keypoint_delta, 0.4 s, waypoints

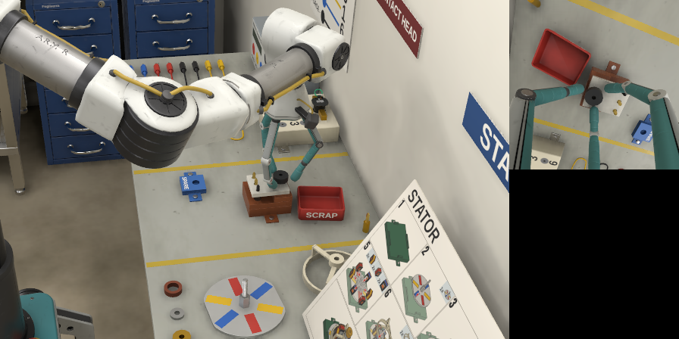R 83 953 1240, 0 100 1, -100 0 -1, 38, tips 0 -25 199, 22 13 200, -22 13 200. Base. Camera 1018, 2 60 80, 100 -4 0

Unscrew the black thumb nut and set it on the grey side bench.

R500500500468500452533500547t500500500i499500500m500500500 B500500500
